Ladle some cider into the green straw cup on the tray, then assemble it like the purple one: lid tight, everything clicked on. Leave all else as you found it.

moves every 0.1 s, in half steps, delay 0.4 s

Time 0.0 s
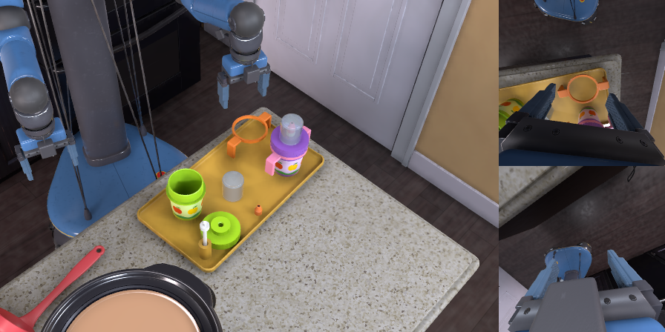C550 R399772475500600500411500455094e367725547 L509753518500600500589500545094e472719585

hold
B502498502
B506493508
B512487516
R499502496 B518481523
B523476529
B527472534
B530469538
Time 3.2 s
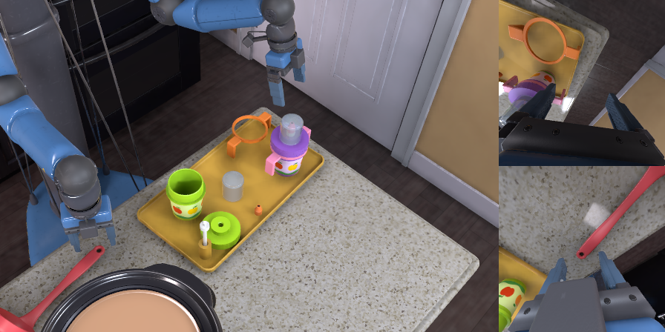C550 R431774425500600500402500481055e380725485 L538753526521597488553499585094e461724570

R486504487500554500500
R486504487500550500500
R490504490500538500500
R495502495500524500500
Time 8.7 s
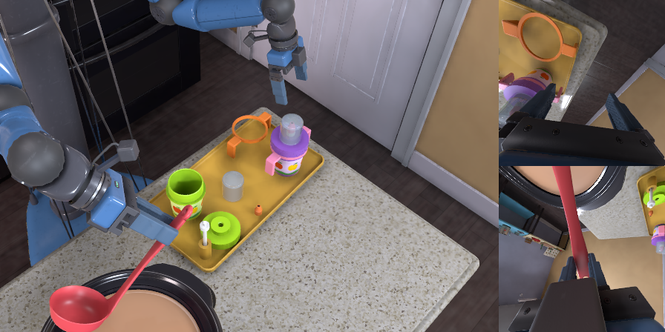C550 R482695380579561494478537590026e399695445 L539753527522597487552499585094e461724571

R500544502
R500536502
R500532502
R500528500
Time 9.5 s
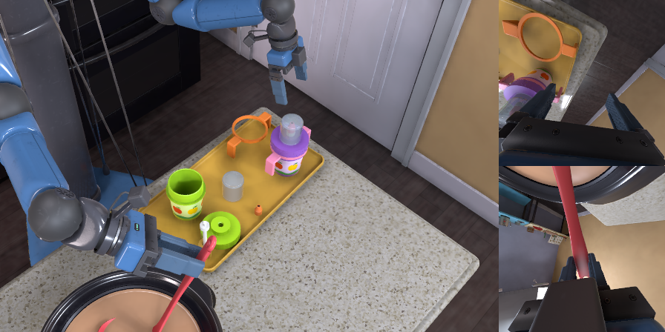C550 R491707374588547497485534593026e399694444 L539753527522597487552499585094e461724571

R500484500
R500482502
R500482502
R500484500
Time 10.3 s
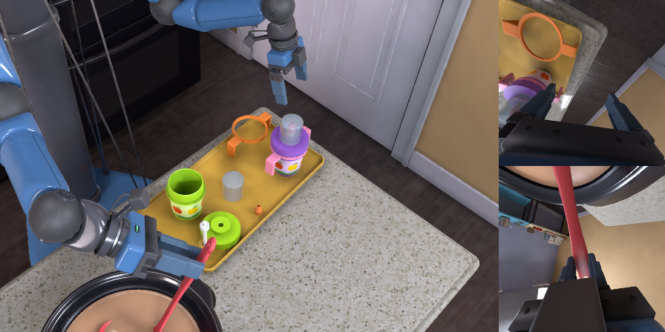C550 R491706374588547497485534593026e399693444 L539753527522597487552499585094e461724571

R492472478517500495500
R489470470523500494500
R488470465526500493500
R487470463526500493500
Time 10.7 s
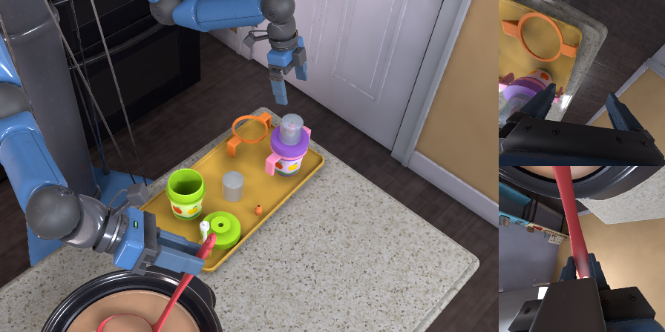C550 R491702373589546498486531594026e399691441 L539753527522597487552499585094e461724571

R486470465526500493500
R490466476519500495500
R493462484513500498500
R497460493
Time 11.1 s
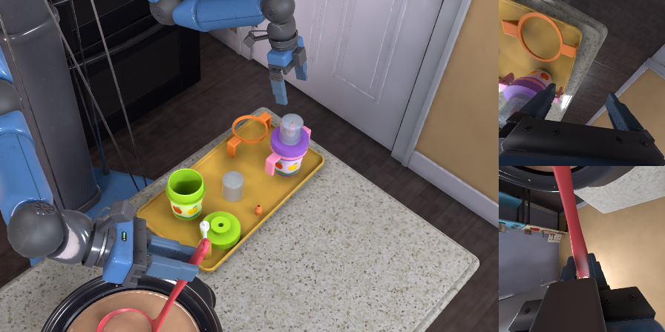C550 R489696366591540506487514598026e399678432 L539753526522597487552499585094e461724571

R498458498
R500466500500502500500
R500478502
hold
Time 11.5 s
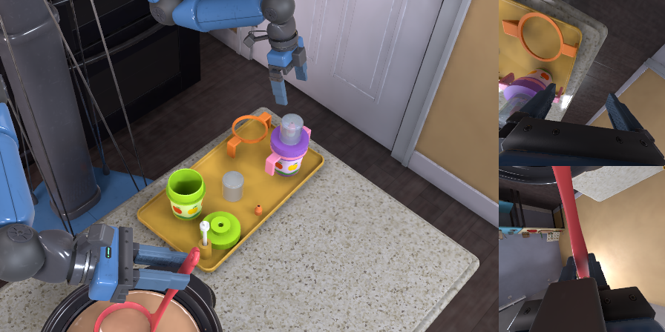C550 R487688361593535512487500599026e399665427 L539753526522597487552499585094e461724571

hold
hold
hold
hold
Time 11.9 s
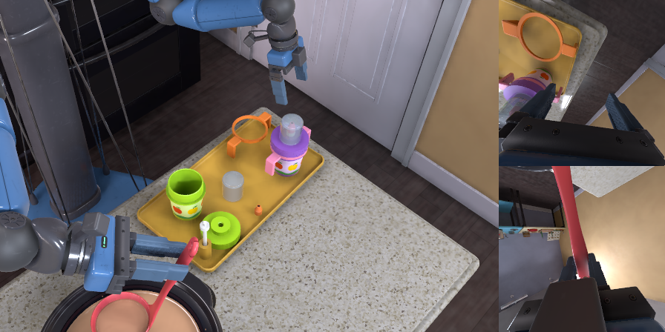C550 R487682361593535511488500599026e399666427 L539753527522597487552499585094e461724571

hold
hold
hold
hold
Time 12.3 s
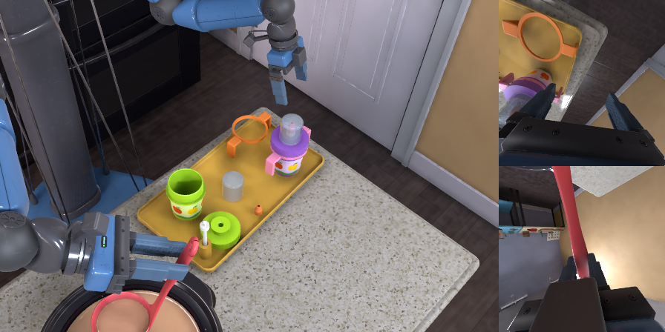C550 R487682361593535511488500599026e399666427 L539753526522597487552499585094e461724571

hold
hold
hold
hold
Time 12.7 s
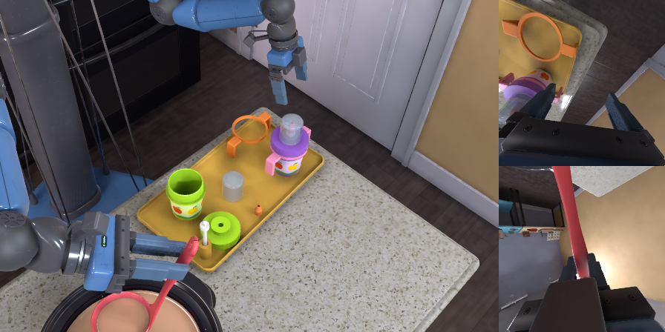C550 R487682361593535511488500599026e399666427 L539753527522597487552499585094e461724571

hold
hold
hold
hold
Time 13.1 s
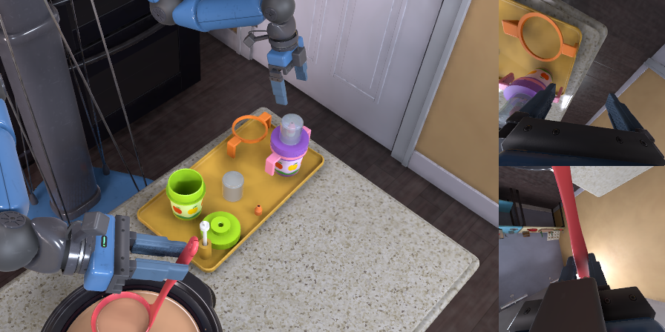C550 R487682361593535511488500599026e399666427 L539753526522597487552499585094e461724571

hold
hold
hold
hold
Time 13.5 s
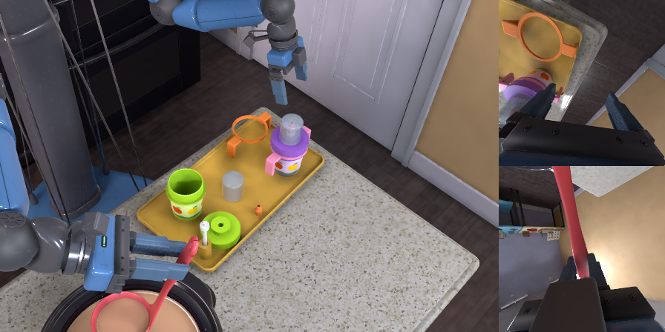C550 R487682361593535511488500599026e399666427 L539753527522597487552499585094e461724571

R499496506
R500496512
R504496523
R508494536
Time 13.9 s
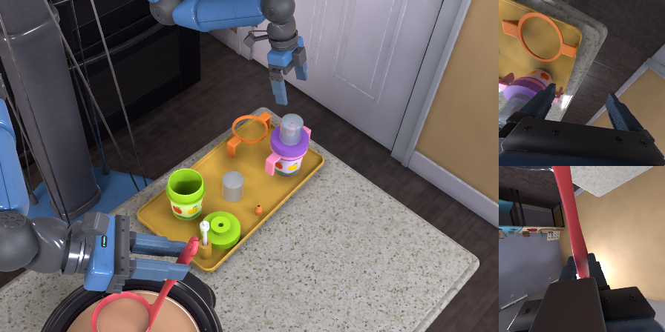C550 R487682361593535511488500599026e399666427 L539753527522597487552499585094e461724571

R511492551
R513494561
R513496572
R514496578
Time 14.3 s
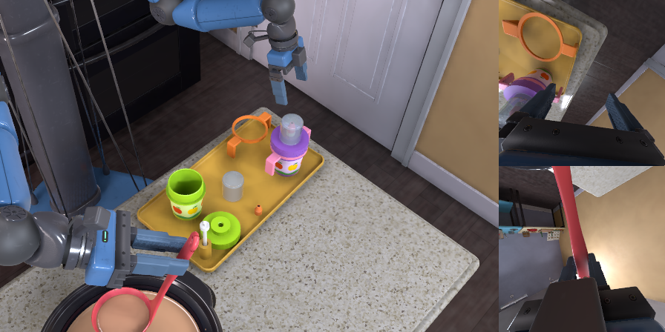C550 R487682364593535511488500599026e399674430 L539753526522597487552499585094e461724571

R514498580500498500500
R513500582
R514506580
R514510580
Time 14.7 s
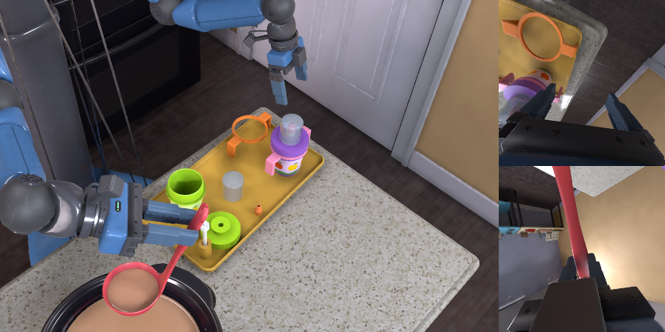C550 R490681376593536511488500599026e399685437 L539753526522597487552499585094e461724571

R512514579
R512518579
R512520578
R510522577
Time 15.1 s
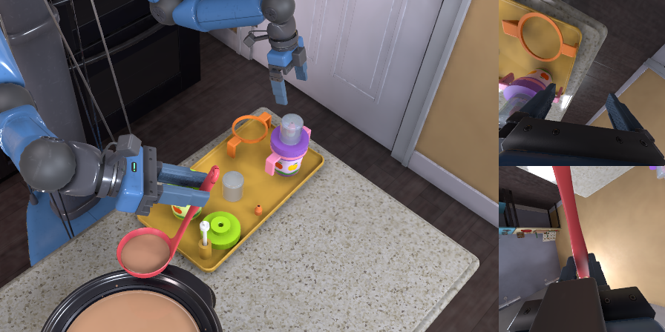C550 R493682394593536511488500599026e400697448 L539753527522597487552499585094e461724571

R508526577
R508530575
R511532573
R509534573
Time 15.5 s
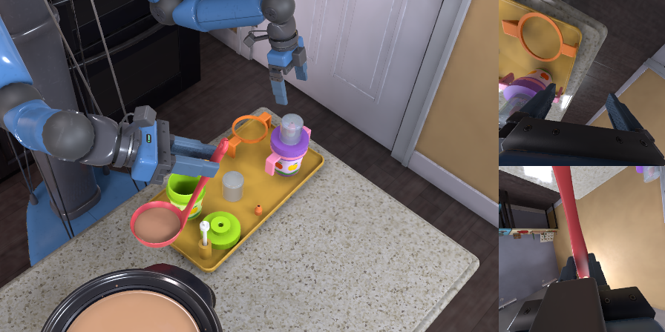C550 R496686414593535511488500599026e399709462 L539753527522597487552499585094e461724571

R509536573
R507538571
R506536566
R507534560
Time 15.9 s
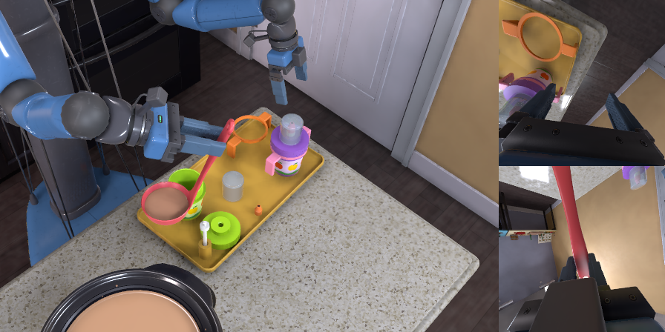C550 R498693428593535511488500599026e397714470 L539753527522597487552499585094e461724571

R505528548
R504522535
R502514523
R501508514
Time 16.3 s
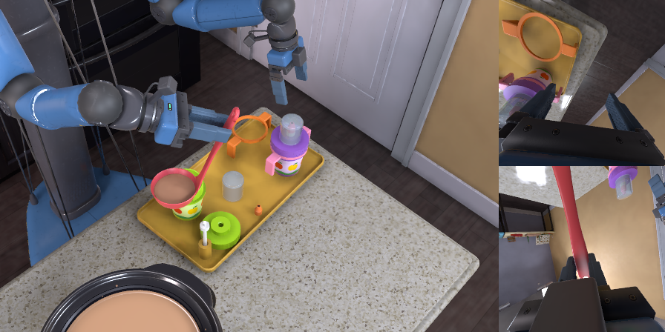C550 R501702446593535511488500599026e391721483 L539753527522597487552499585094e461724571

R501504506
hold
hold
hold
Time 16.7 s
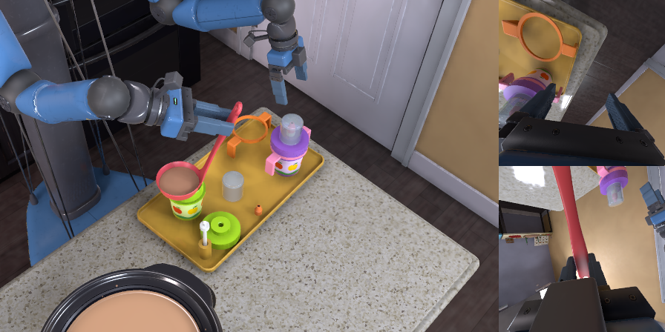C550 R502706453593535511488500599026e389723487 L539753527522597487552499585094e461724571

hold
R499498504498500502500
R501500508495500503500
R503504515491500504500
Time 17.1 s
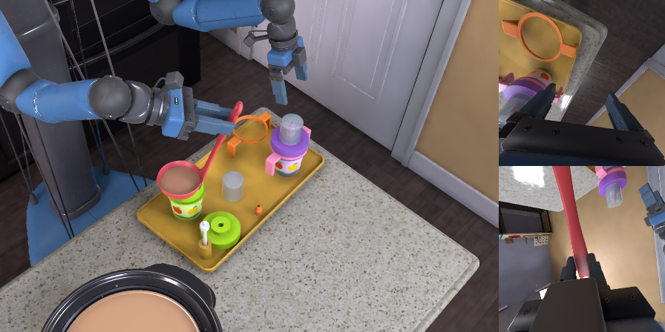C550 R502707453593535512488500599026e389723487 L539753527522597487552499585094e461724571

R506508521485500505500
R507510526480500507500
R509512528480500507500
R507512526480500507500
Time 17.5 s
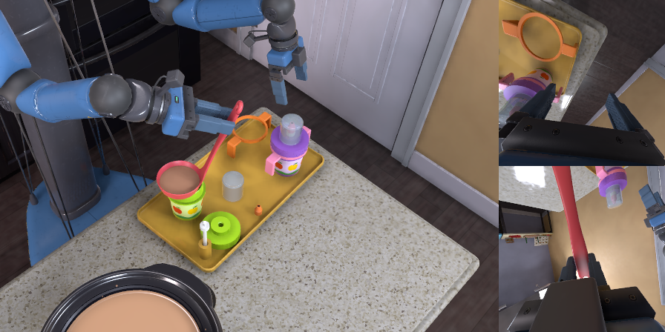C550 R502707454592536511488502599026e389723488 L539753527522597487552499585094e461724571

R506512523482500507500
R506510521485500505500
R505508517487498506500
R504508513489500504500
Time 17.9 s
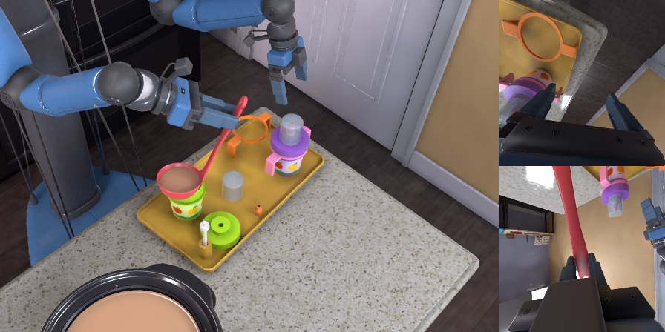C550 R504710459591541506487515598026e389723491 L539753527522597487552499585094e461724571

R504506513491500502500
R502506511491500504500
R502506511491500504500
R502506511491500502500
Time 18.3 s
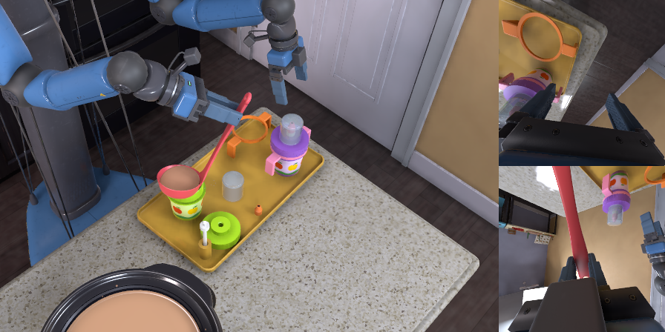C550 R505712464589546501486526596026e390724493 L539753527522597487552499585094e461724571

R502508511491500502500
R502508511491500504500
R502508513491500504500
R502508511491500502500
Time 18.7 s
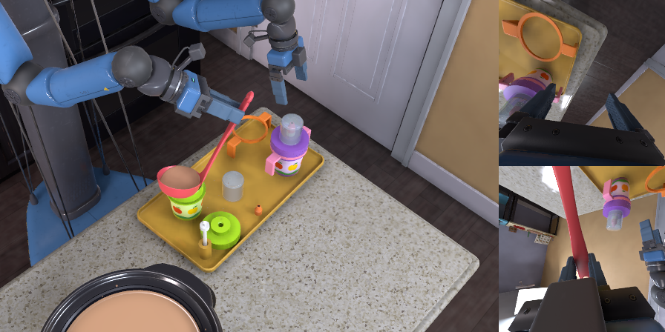C550 R506714466588548497485532594026e390724495 L539753527522597487552499585094e461724571

R502508511491500502500
R502508511491500504500
R502508511491500504500
R502508511489500502500
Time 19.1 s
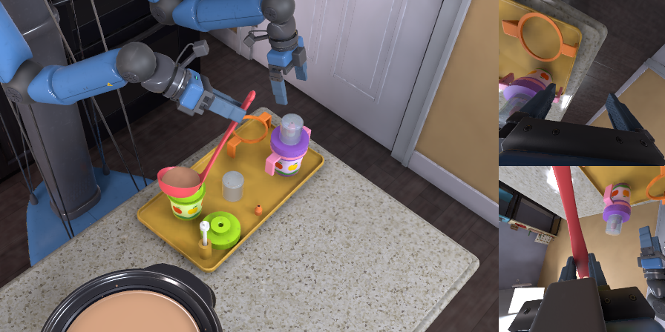C550 R507716468587549494485538591026e390724496 L539753527522597487552499585094e461724571

R502510511489500502500
R504512513489500504500
R504512513487500506500
R504512513487500506500
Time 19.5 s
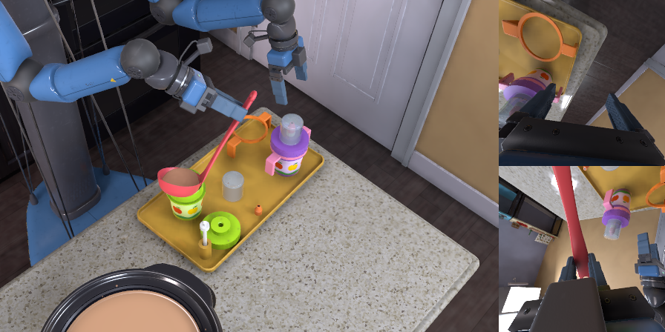C550 R508718471586551491483544588026e389724498 L539753527522597487552499585094e461724571

R503512515487500504500
R502512513487500504500
R502514513487500504500
R502516513487500504500
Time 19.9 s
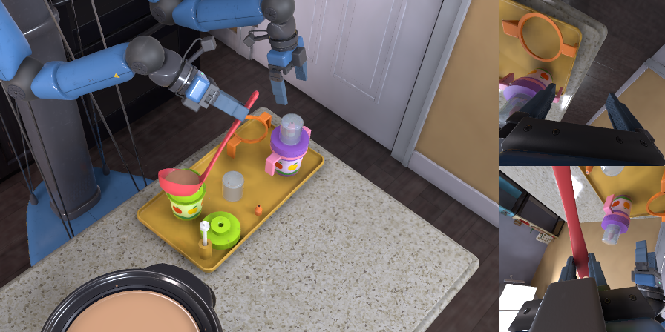C550 R509721473584552486482551584026e389725499 L539753527522597487552499585094e461724571

R504516513487500506500
R504518513485500505500
R503520515482500507500
R503526517480500507500
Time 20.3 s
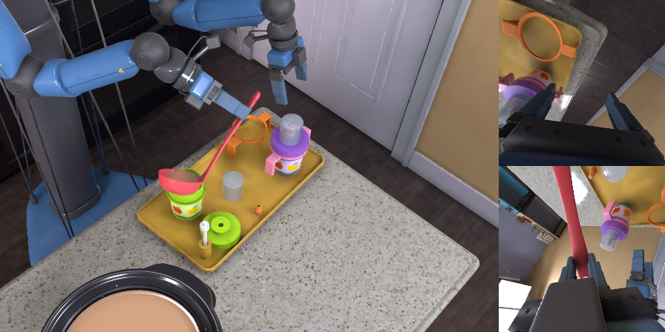C550 R510724477583553481481559578026e389725501 L539753527522597487552499585094e461724571

R505528517478500508500
R503530515476500508500
R503530515474500507500
R503538515472500509500
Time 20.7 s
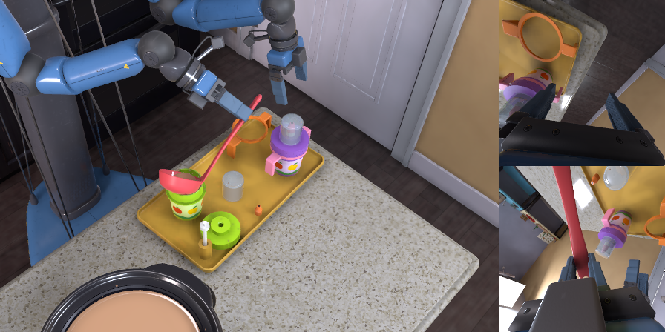C550 R511729480580554474478567570026e389725503 L539753527522597487552499585094e461724571

R505540515470500509500
R503544515468500510500
R504546513467500512500
R502542509470500511500
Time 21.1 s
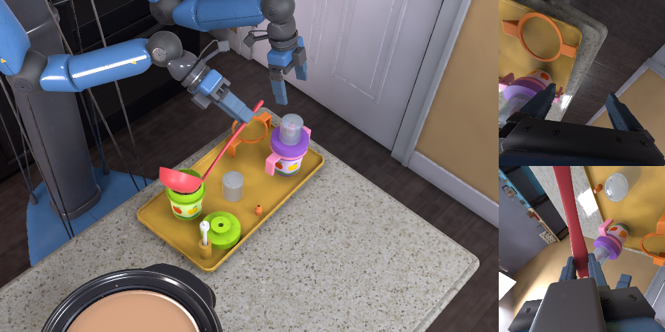C550 R511735483577553465474577559026e389725505 L539753527522597487552499585094e461724571

R501536506474500507500
R499526504480500507500
R500516502489500504500
R500506500496500501500
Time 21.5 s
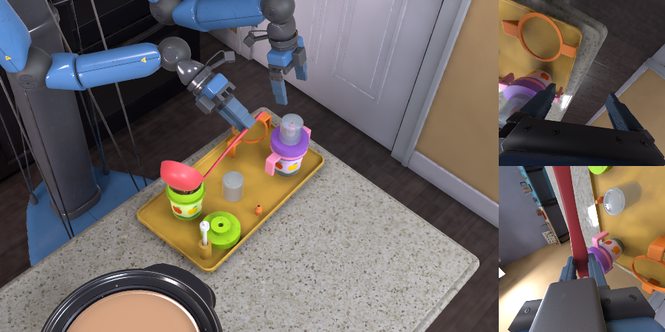C550 R513745486573549453467586538026e390724508 L539753527522597487552499585094e461724571

hold
hold
hold
hold
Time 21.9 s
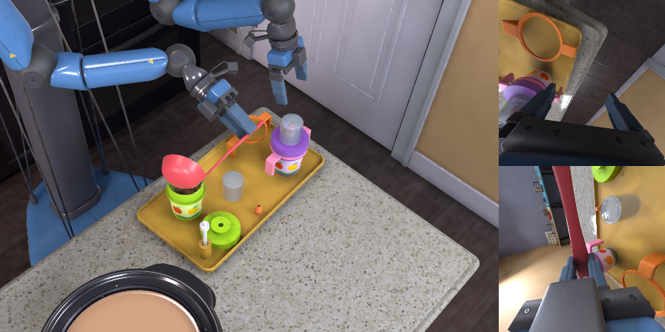C550 R513752486571544446463590525026e392724509 L539753527522597487552499585094e461724571

hold
hold
R485498493501500504500
R468494484505500507500
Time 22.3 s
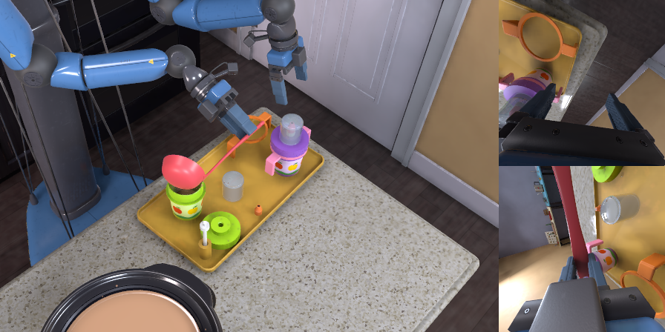C550 R513751486571544446463590525026e392724509 L539753527522597487552499585094e461724571

R444490471510502510500
R424488459514504515500
R413490451515502519500
R410494449517502519500
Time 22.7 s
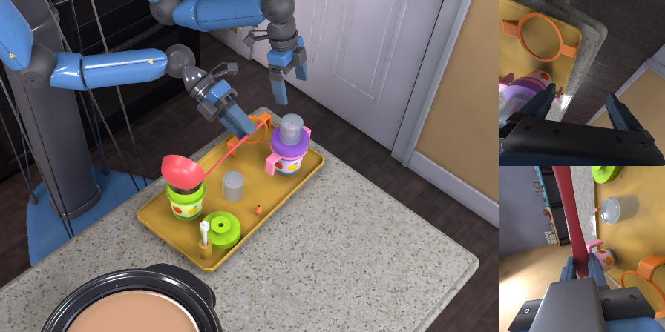C550 R512751486571546446462589525026e391724509 L539753527522597487552499585094e461724571

R408498446519502520500
R411502443519500520500
R413508441518500522500
R413514441518500522500
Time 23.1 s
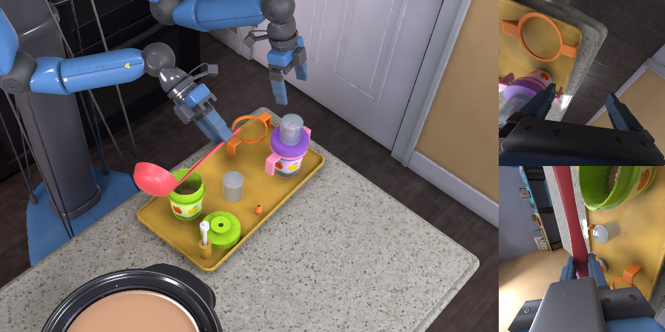C550 R494749476563560451452580536026e376728505 L539753527522597487552499585094e461724571

R416518440520498522500
R418524438520498524500
R420530436518498524500
R423534435518498524500
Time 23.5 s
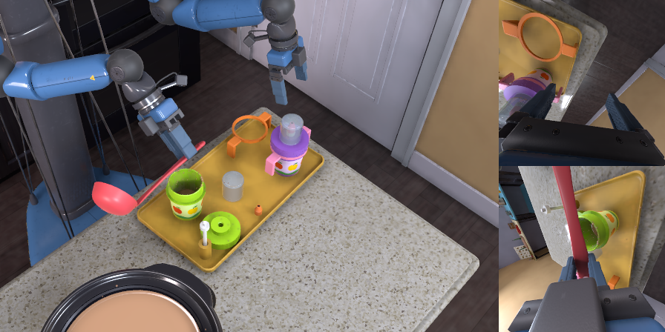C550 R474750464553575462441566547026e367729504 L539753527522597487552499585094e461724571

R427538433518498526500
R429542434516496525500
R431548434515496527500
R435550433513498527500
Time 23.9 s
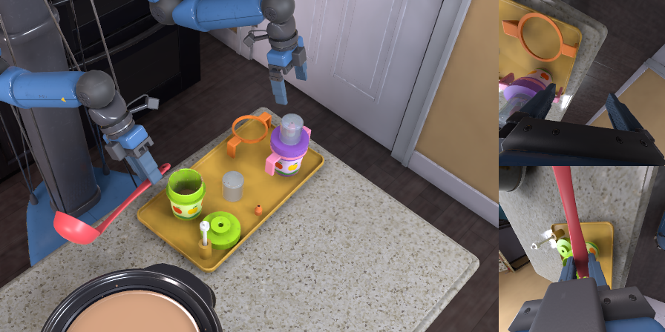C550 R456756450540588476430547554026e367729503 L539753527522597487552499585094e461724571

R438554431513498529500
R441556434511498528500
R450552442508498524500
R460548454506500521500
